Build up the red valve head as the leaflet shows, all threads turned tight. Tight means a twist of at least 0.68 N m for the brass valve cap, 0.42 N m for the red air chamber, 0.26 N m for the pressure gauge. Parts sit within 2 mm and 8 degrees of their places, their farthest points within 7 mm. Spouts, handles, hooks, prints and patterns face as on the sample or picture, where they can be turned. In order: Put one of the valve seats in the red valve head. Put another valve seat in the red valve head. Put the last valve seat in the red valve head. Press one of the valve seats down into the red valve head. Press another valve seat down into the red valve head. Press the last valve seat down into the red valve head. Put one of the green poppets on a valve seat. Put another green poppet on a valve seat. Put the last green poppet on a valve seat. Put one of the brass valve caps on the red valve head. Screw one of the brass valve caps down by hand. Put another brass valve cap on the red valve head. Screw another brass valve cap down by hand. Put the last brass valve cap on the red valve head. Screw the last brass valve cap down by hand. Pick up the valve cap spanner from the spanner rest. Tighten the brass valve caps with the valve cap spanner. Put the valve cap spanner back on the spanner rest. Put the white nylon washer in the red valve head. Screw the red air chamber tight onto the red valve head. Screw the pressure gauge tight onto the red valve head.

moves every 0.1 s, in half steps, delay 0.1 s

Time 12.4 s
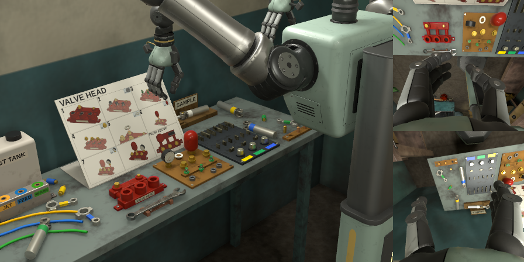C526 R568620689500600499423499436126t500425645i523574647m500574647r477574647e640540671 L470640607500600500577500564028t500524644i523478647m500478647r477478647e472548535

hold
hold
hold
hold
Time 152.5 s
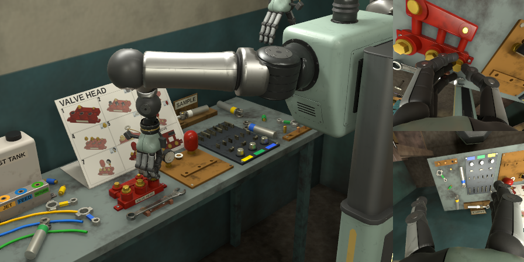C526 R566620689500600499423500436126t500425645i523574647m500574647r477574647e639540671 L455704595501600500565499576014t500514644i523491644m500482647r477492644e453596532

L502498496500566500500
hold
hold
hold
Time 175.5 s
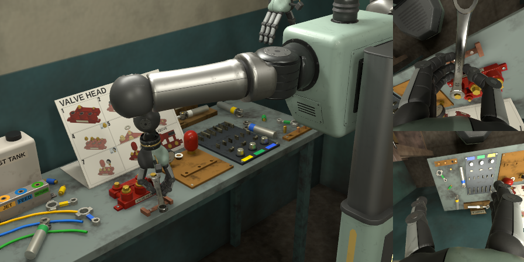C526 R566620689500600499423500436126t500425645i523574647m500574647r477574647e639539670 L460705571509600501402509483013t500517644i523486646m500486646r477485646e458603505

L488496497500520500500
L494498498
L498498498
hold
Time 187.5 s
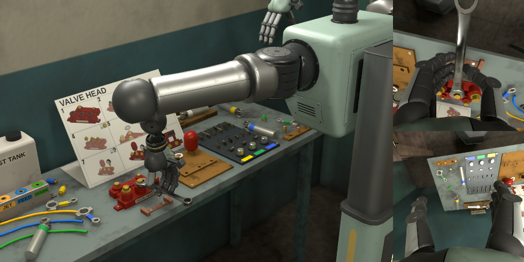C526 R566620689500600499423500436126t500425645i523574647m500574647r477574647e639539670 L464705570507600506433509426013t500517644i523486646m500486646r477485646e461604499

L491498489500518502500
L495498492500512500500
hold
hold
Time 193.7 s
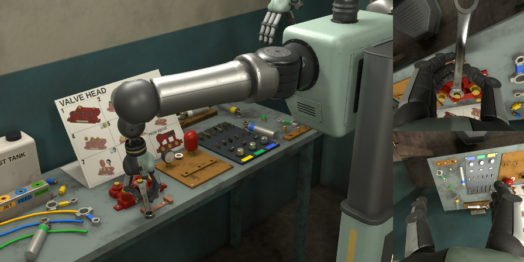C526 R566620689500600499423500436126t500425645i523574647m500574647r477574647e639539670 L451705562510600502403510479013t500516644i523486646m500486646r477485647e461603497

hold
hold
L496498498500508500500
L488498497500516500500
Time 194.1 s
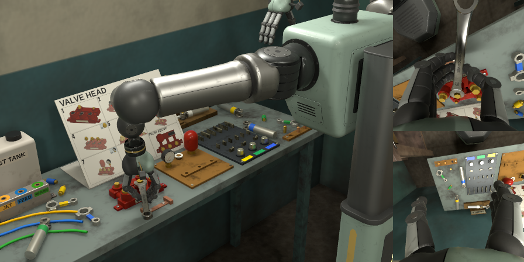C526 R566620689500600499423500436126t500425645i523574647m500574647r477574647e639539670 L451704562509600502402509480013t500516644i523486646m500486646r477485647e461603497

L486498497500520500500
L488496499500518500500
L492496499500510500500
hold
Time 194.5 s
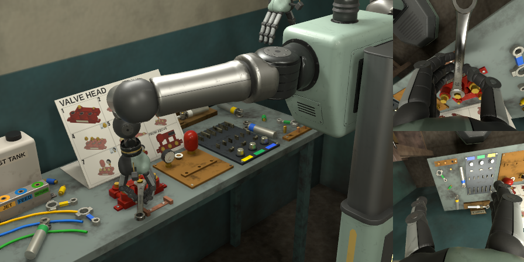C526 R566620689500600499423500436126t500425645i523574647m500574647r477574647e639539670 L448705562510600501401510493013t500516644i523485646m500485646r477485647e461603498

hold
L490496499500514502500
L480496499500526502500
L484498501500520500500
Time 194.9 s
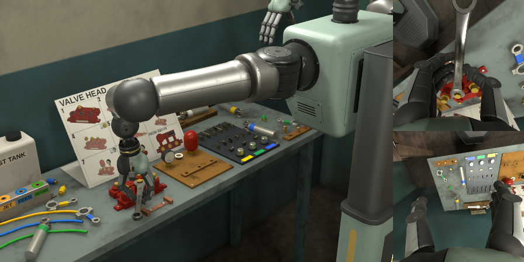C526 R566620689500600499423500436126t500425645i523574647m500574647r477574647e639539670 L446704561509600500400509501013t500516644i523485646m500485646r477485647e460603499

L494498500i500511497r500512495
hold
hold
L498496500500500502500
L496496500500502502500
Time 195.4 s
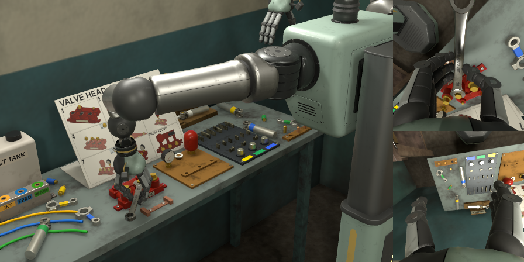C526 R566620689500600499423500436126t500425645i523574647m500574647r477574647e639539670 L445705561510600499401510507013t500516644i523484647m500485647r477485647e460603500

hold
hold
hold
L506496500500490502500
L512496499500484502500
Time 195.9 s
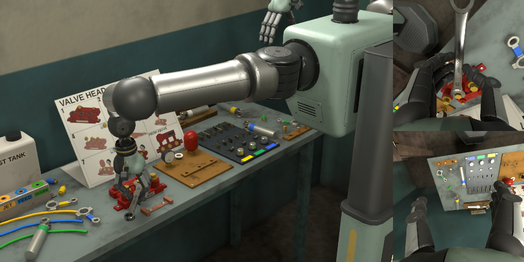C526 R566620689500600499423500436126t500425645i523574647m500574647r477574647e639539670 L445705561509600499401509507013t500516644i523485647m500485647r477485647e460603500

L512498497500488500500
L508498493
L507496485
L510496477
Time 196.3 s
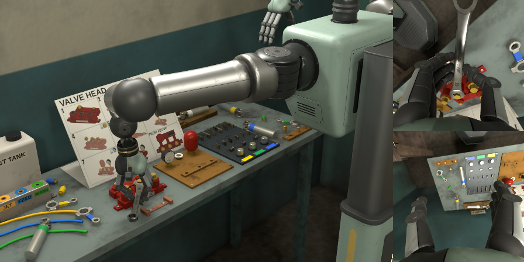C526 R566620689500600499423500436126t500425645i523574647m500574647r477574647e639539670 L446705561509600500400509500013t500516644i523485647m500485647r477485647e461603498

L512496469
L514498465500498500500
L522498476500488500500
L533496490500478500500
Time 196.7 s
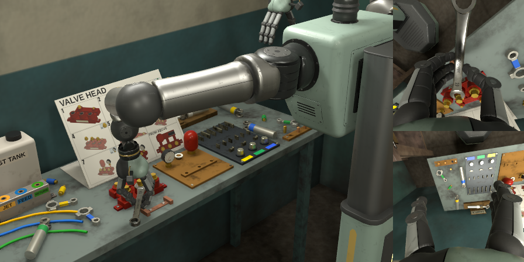C526 R566620689500600499423500436126t500425645i523574647m500574647r477574647e639539670 L449705554509600500400509499013t500516644i523485647m500485647r477485647e464604492

L548496503500464500500
L561496510500452500500
L565496518500444502500
L562498526502440502500
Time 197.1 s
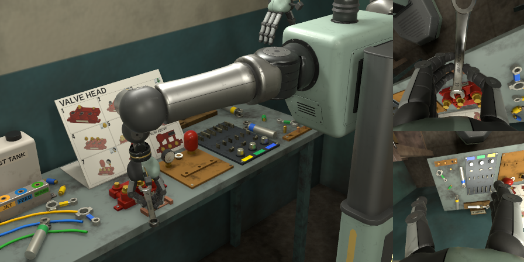C526 R566620689500600499423500436126t500425645i523574647m500574647r477574647e639539670 L461704556508600503407509464013t500516644i523485647m500485647r477485647e466604489

L555498534502440500500
L551496543500440498500e480494533
L542498549500442500500e473492546
L534498552500446500500e471492550
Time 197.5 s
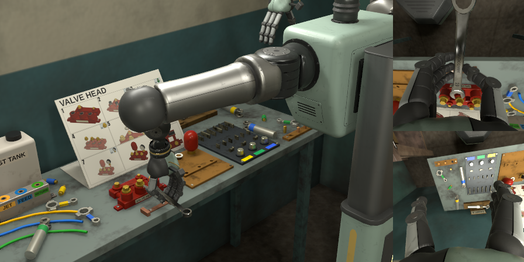C526 R566620689500600500423500436126t500425645i523574647m500574647r477574647e639539671 L471704563507600506428509431013t500516644i523485647m500485647r477485647e463603495

L523496545502458500500e479496546
L514496531502472500500
L509496515502484500500
hold
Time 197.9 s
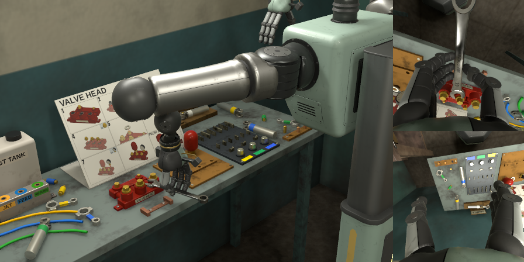C526 R566620689500600499423500436126t500425645i523574647m500574647r477574647e639539670 L474705572505600508449509414013t500516644i523485647m500485647r477485647e459603501

L502498500500500500500t500482492i500512495
hold
hold
L488496501500502500500
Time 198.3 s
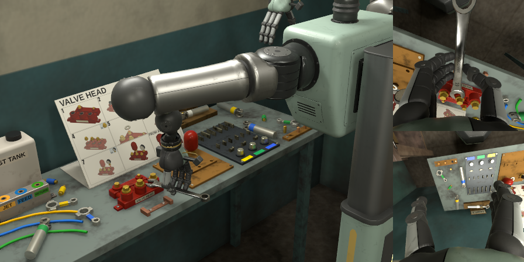C526 R566620689500600499423500436126t500425645i523574647m500574647r477574647e639539670 L475705572505600508450509414013t500516644i523485646m500485647r477485647e459603502

L476496504500504500500
L474496506
L478496506
L480496505
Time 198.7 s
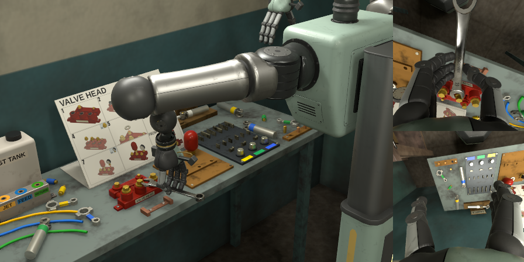C526 R566620689500600499423500436126t500425645i523574647m500574647r477574647e639539670 L470705573506600507449509415013t500516644i523486646m500485647r477485647e459603502

L482498505
L490498503
hold
hold
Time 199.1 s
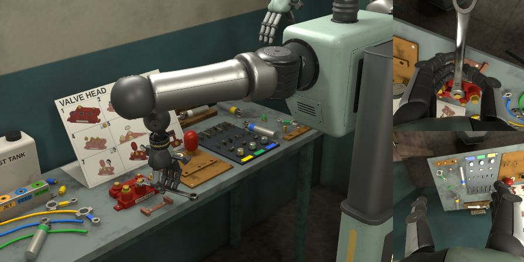C526 R566620689500600499423500436126t500425645i523574647m500574647r477574647e639539670 L466705574506600507449509415013t500516644i523486646m500485647r477485647e459603503

L499496492500510502500
L495496486500518502500
L493498484500520500500
L491498483498518500500
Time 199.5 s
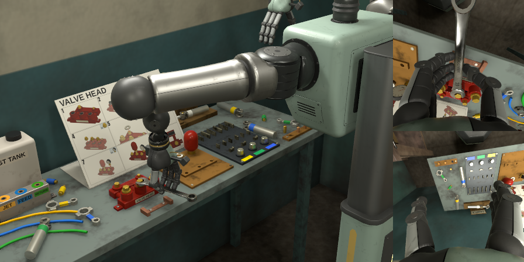C526 R566620689500600499423500436126t500425645i523574647m500574647r477574647e639539670 L466704573506600508442509419013t500516644i523485647m500485647r477485647e460603501

L493498486498512500500
hold
hold
hold
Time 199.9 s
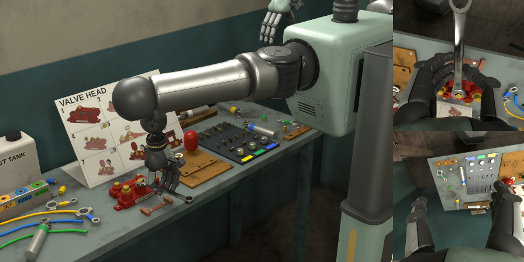C526 R566620689500600499423500436126t500425645i523574647m500574647r477574647e639539670 L465704572507600507436509423013t500516644i523484647m500485647r477485647e460603501

L495498490500508502500
L493498486500514502500
L493498486
L495498490498504500500
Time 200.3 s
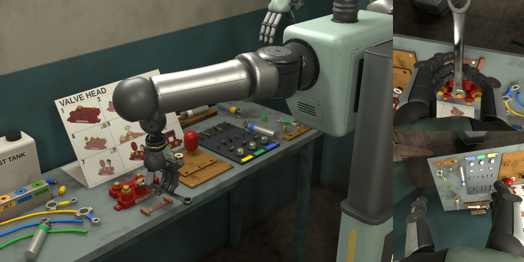C526 R566620689500600499423500436126t500425645i523574647m500574647r477574647e639539670 L464704570507600507432509428013t500515644i523484647m500485647r477485647e460603499

hold
hold
L495498490500506500500
L491498487500510500500
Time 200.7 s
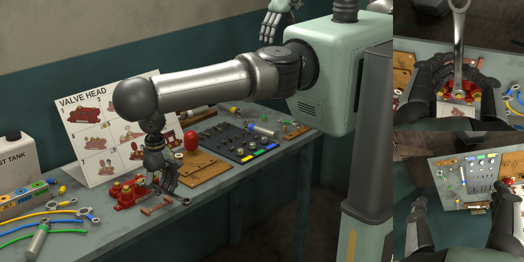C526 R566620689500600499423500436126t500425645i523574647m500574647r477574647e639539670 L464704570507600506430510429013t500515644i523483647m500484647r477485647e460603499

L493498486500508502500t500484493i500515495m500513495
L495498490498504502500
hold
hold
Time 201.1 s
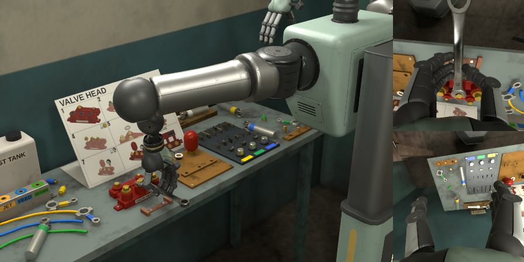C526 R566620689500600499423500436126t500425645i523574647m500574647r477574647e639539670 L463704570507600506428509432013t500515644i523483647m500484647r477485647e460603499

L495498490500504500500
L493498488500508500500
L493498488
hold
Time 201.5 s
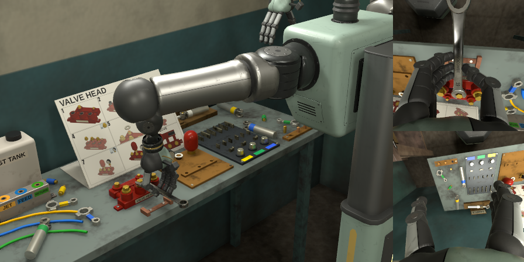C526 R566620689500600499423500436126t500425645i523574647m500574647r477574647e639539670 L463704569508599506425510434013t500515644i523483647m500484647r477485647e461603498

hold
hold
L493498490498506502500
L491498489498508502500
L493498490500506502500
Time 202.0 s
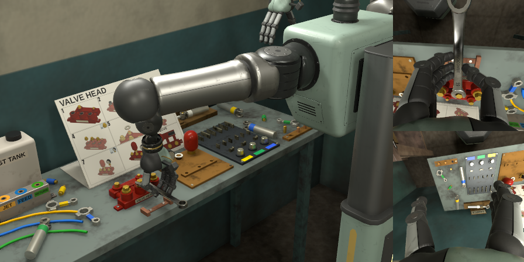C526 R566620689500600499423500436126t500425645i523574647m500574647r477574647e639539670 L462704568508600506423509436013t500515644i523483647m500484647r477485647e461603498

hold
hold
L493498490498506500500
L491498489498510500500i500516494
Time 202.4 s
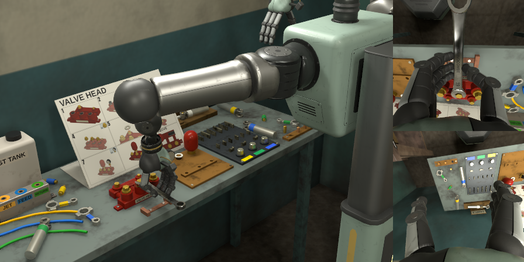C526 R567620689500600499423500436126t500425645i523574647m500574647r477574647e639539670 L462704568508600506422510439013t500515644i523483647m500484647r477485647e461603498

hold
hold
hold
L502498498500486502500
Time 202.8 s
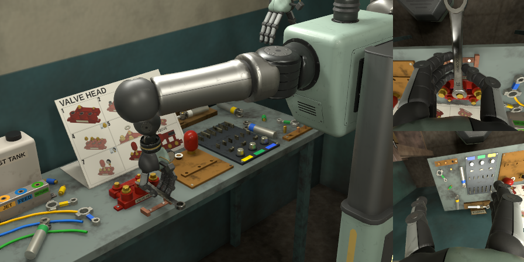C526 R567620689500600499423500436126t500425645i523574647m500574647r477574647e639539670 L462704568508600505421510440013t500515644i523482647m500484647r477485647e461603498

L510498503500476502500t500485493i500518492m500515494
L510498503500482502500
L512498499i500513494m500512495
L518498493
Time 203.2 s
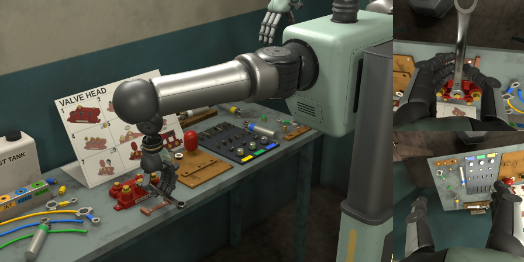C526 R566620689500600499423500436126t500425645i523574647m500574647r477574647e639539670 L463705569506600506428509431013t500517644i523486646m500486646r477485647e461603498

L525496486t500482492i500511496m500511496r500511496
L531496482
L531496478
L516498473
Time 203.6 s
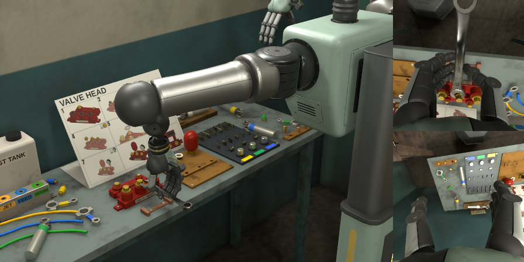C526 R566620689500600499423500436126t500425645i523574647m500574647r477574647e639539670 L468704565506600506428509432013t500517644i523486646m500486646r477486646e463604494

L498498464500504498500
L475498456500506498500
L459496453500508500500
L459496465498506500500
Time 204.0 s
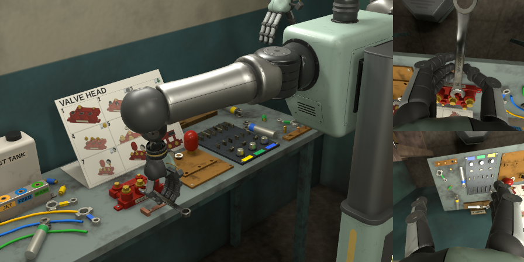C526 R566620689500600499423500436126t500425645i523574647m500574647r477574647e639539670 L464704556507600506425510435013t500517644i523486646m500486646r477486646e468604486

L469498482498504500500
L482498495
hold
hold
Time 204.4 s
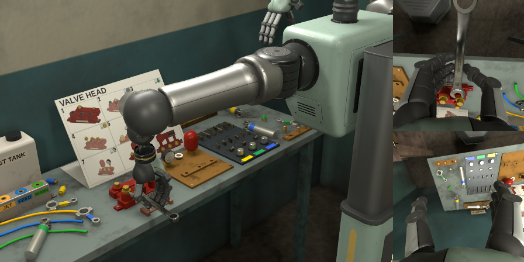C526 R566620689500600499423500436126t500425645i523574647m500574647r477574647e639539671 L459705554508600505424509436013t500517644i523486646m500486646r477486646e468604486

hold
L504496498
hold
L496496504
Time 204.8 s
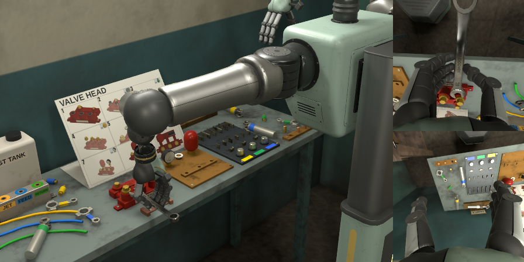C526 R566620689500600500423500436126t500425645i523574647m500574647r477574647e639539670 L459705554508600505424509436013t500517644i523486646m500486646r477486646e468604485

L487496513
L481496517
L483496517
L485496513
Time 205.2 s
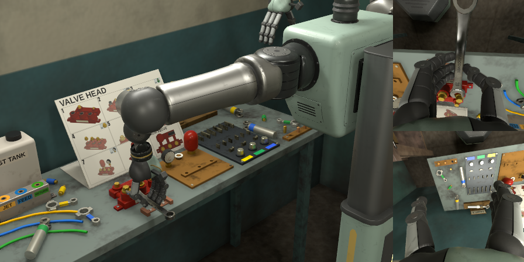C526 R566620689500600499423500436126t500425645i523574647m500574647r477574647e639539670 L455704557508600505424509436013t500517644i523486646m500486646r477486646e466604489

L485496511502500502500
L489496509
L494496506
hold
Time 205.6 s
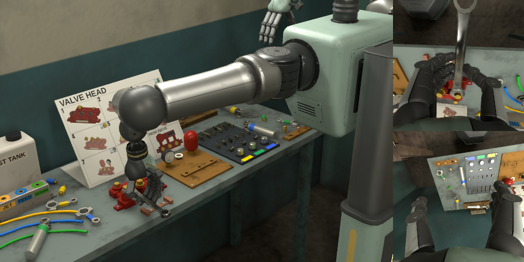C526 R566620689500600500423500436126t500425645i523574647m500574647r477574647e639539670 L452704559507600506424509436013t500517644i523486646m500486646r477485647e465604491

hold
hold
L493496492500514500500
L485496487500526500500
L483498483500532500500
